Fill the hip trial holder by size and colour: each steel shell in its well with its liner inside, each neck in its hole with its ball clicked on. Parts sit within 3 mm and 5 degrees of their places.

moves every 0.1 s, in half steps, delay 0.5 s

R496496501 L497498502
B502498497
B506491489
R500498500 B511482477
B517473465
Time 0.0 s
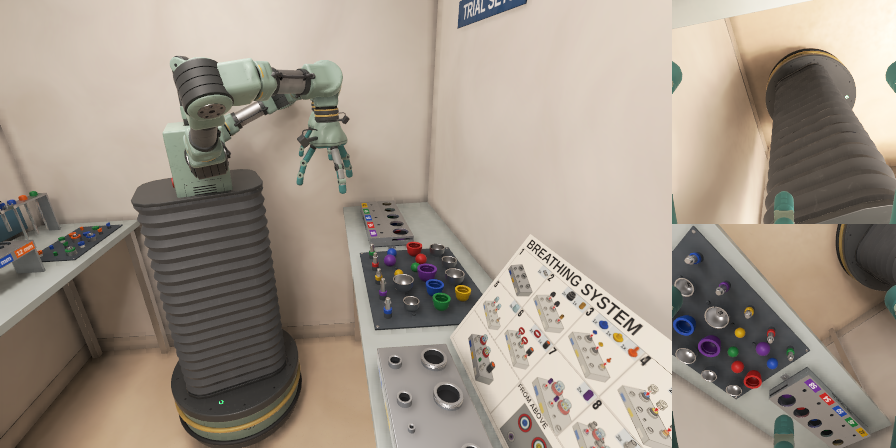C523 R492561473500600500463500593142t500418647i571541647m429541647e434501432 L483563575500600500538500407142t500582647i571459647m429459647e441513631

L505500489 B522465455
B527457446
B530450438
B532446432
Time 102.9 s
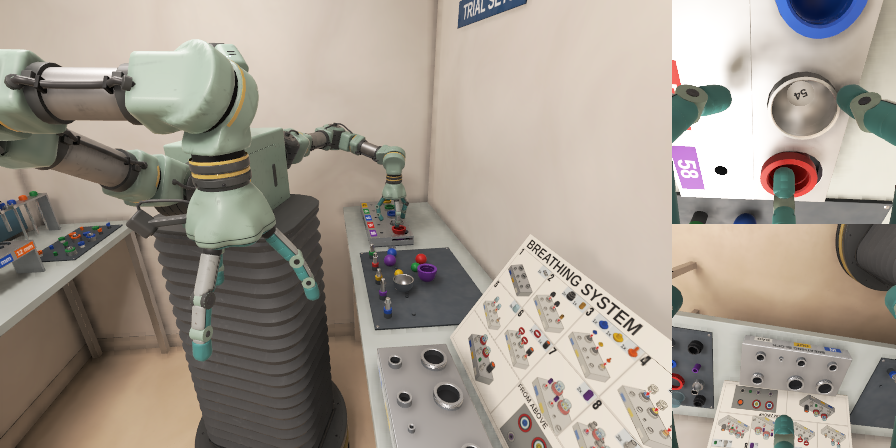C523 R468561342500600500531500595142t500418647i571541647m429541647e398501347 L548631571500600500581500559083t500549647i542475647m457475647e491554608

L512470426500468500500t500495500i496502500m504502500
L515486419500470500500t500496500i496502500m504503500
L513492435500476500500t500496499i495503499m505503499
L507496461t500499500i498501500m502501500
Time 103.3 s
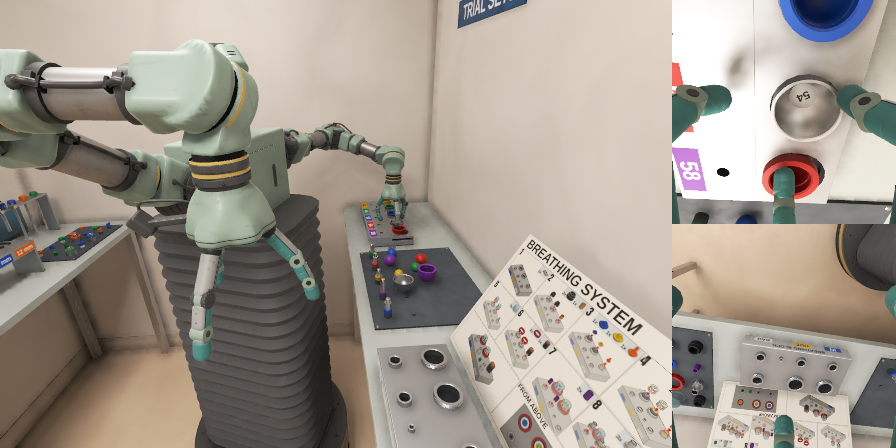C523 R468561342500600500531500595142t500418647i571541647m429541647e398501347 L548630571500600500580500560082t500549647i542476647m457476647e490554609

hold
hold
hold
hold
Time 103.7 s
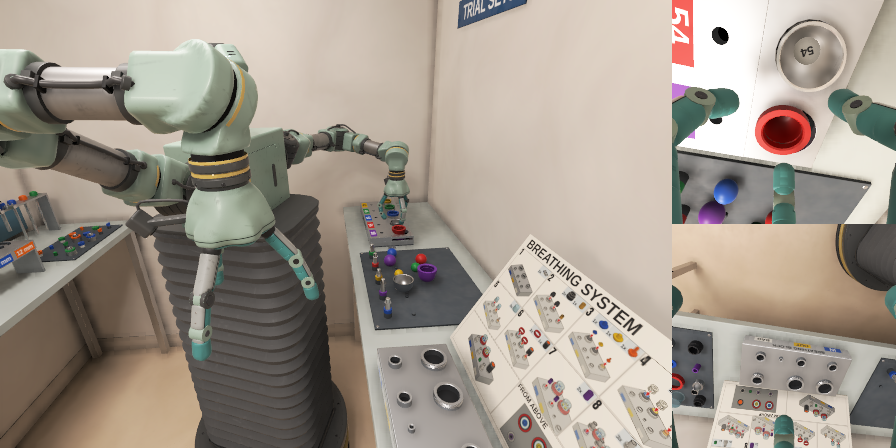C523 R468561342500600500531500595142t500418647i571541647m429541647e398501347 L550624560500600500569500573070t500542647i537479647m462478647e496556605

L498512501
L498524501
L498536501
L498536501
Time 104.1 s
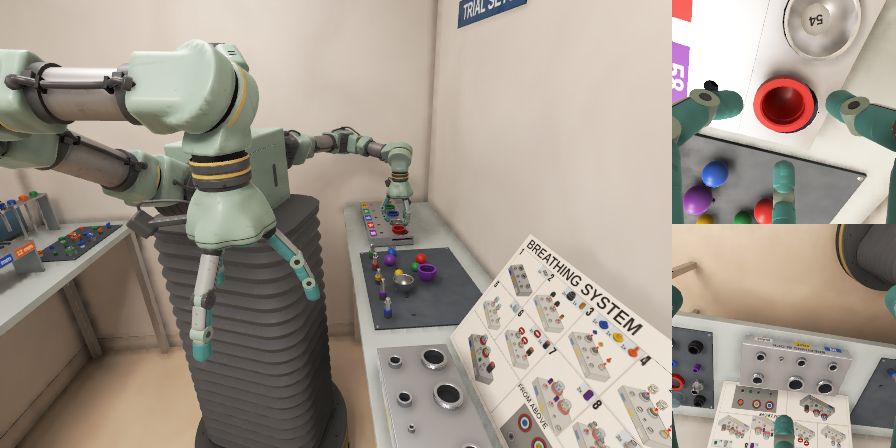C523 R468561342500600500531500595142t500418647i571541647m429541647e398501347 L551624555500600500564500577067t500541647i535480646m464479647e500558603

L498530501
L497522502
L498512501
hold
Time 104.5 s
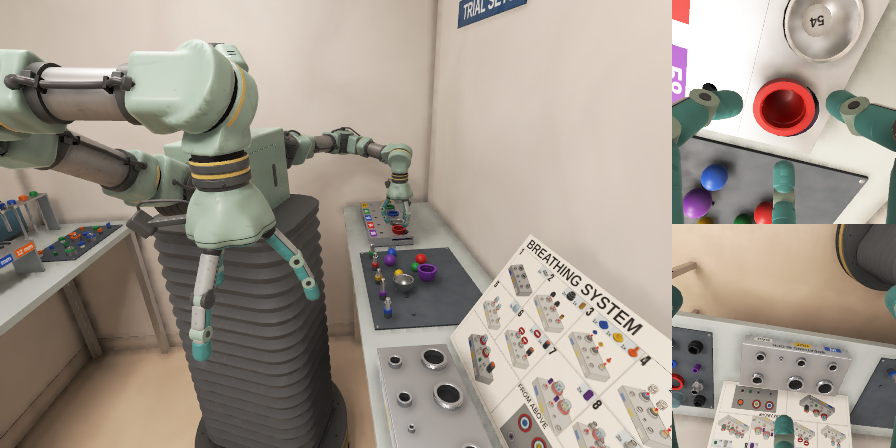C523 R468561342500600500531500595142t500418647i571541647m429541647e398501347 L551626555500600500565500576067t500541647i535480646m464479647e500558603

hold
L497498499
hold
Lt500496500i496502500m504502500
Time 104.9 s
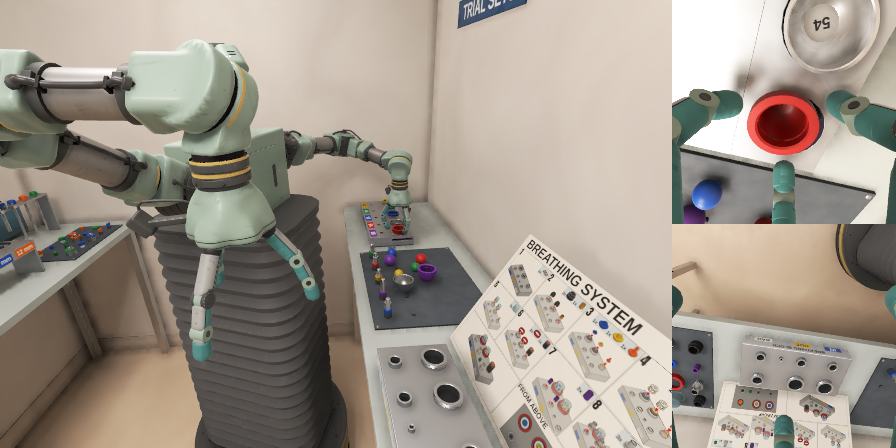C523 R468561342500600500531500595142t500418647i571541647m429541647e398501347 L551632555500600500565500576067t500541647i535480646m464479647e500560603

Lt500495500m505503500
Lt500495500i496502500
Lt500495500i496502500m505503500
Lt500495500i496502500m505503500
Lt500495500i496503500m505503500
Lt500495500i496503500m505503500
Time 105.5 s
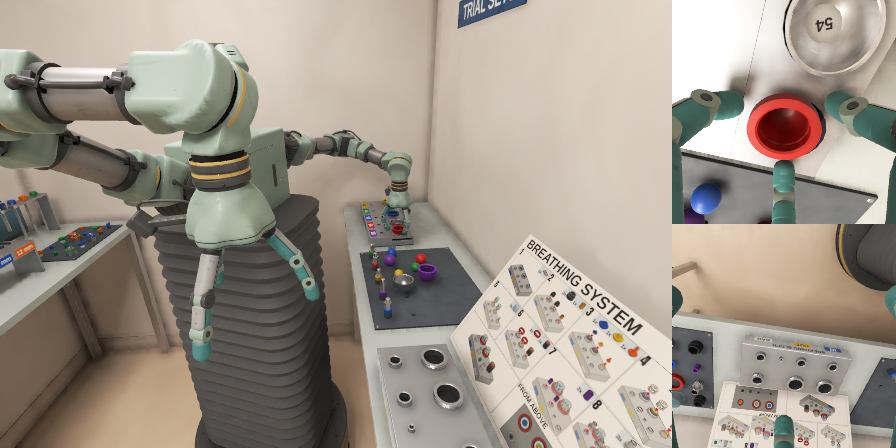C523 R468561342500600500531500595142t500418647i571541647m429541647e398501347 L551633555500600500565500576063t500539647i534481647m466480647e500561603

Lt500497499i497502499m504502499
Lt500493497i491505497m510506496
Lt500488495i484509494m516509493
L498496501t500486495i483510493m517510492
